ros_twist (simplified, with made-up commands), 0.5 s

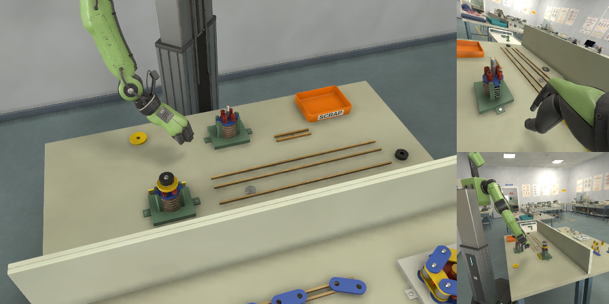R 107 -422 877, 7 28 -96, 98 -18 2, 9, tips 15 30 125, 15 64 125, 6 43 73, -10 40 66. Base. Camera 624 -1176 1749, -31 62 -72, 90 43 -1

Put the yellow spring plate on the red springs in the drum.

twist: {linear: {x: -0.137, y: -0.035, z: -0.043}, angular: {x: 0.19, y: 0.00, z: -0.35}}
gripper: {position: 0.009}
thumb: {thumb_x: 0.000, thumb_y: 0.000, thumb_z: 0.000}
index: {index_x: 0.000, index_y: 0.000, index_z: 0.000}
middle: {middle_x: 0.000, middle_y: 0.002, middle_z: 0.002}
ring: {ring_x: 0.000, ring_y: 0.000, ring_z: 0.000}
cmd_vel: {linear: {x: 0.000, y: 0.000}, angular: {z: 0.000}}
